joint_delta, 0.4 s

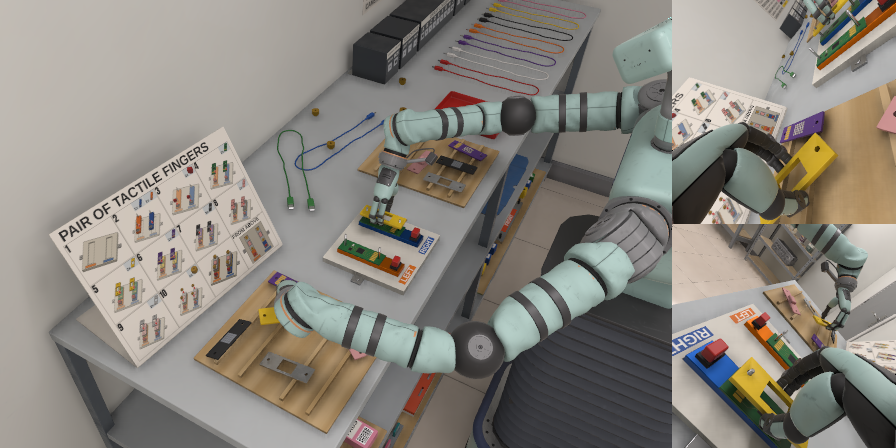R joints 85 8 -51 50 108 -79 -19, 552 137 906, 1 0 -100, -1 100 0, 29, tips 12 19 104, 17 60 105, 4 61 105. L joints 42 64 -10 58 122 -80 -44, 592 485 900, 22 -4 -97, -66 73 -18, 30, tips 12 -18 104, 18 -60 105, 4 -61 105. Torso joints 215. Base. Camera 137 1113 1847, 36 -64 -68, -87 -49 1

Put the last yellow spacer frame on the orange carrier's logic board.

R499500500499500500499485t502516496i500490498m500495499 L504507500505505492511485t501490498i500506499m500504499 B500500500
